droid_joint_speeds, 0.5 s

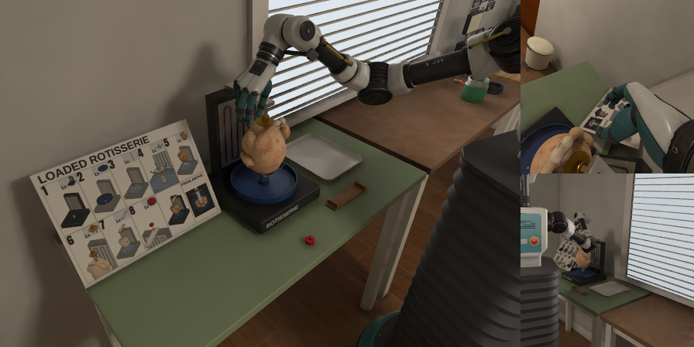R joints 36 48 92 65 -88 -29, 534 -444 1155, 13 -5 -99, 83 56 8, 46, tips 15 16 125, 23 77 126, 6 77 125, -10 40 66, -22 39 59. Torso joints 459. Base. Camera 872 342 1609, -34 -73 -60, -91 41 1

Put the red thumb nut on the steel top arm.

[-0.26, -0.39, 0.10, -0.28, 0.02, -0.27, 0.52, 0.000, 0.000, 0.000, 0.000, 0.000, 0.000, 0.000, 0.000, 0.000, 0.000, 0.000, 0.000, 0.002, 0.000, 0.003, 0.000, 0.000, 0.000, 0.000]
